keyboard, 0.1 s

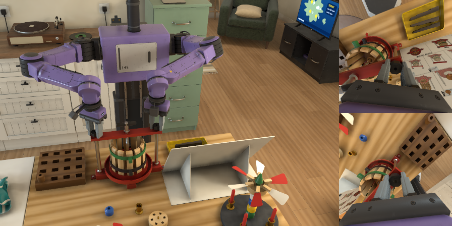R -271 775 999, 0 100 0, -90 0 43, 31. L -27 776 1056, 0 100 0, 96 0 -26, 30. Base. Camera 1019, 2 56 83, 100 -3 0

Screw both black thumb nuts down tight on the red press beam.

R> e11 x10 L> a1 e12 x10
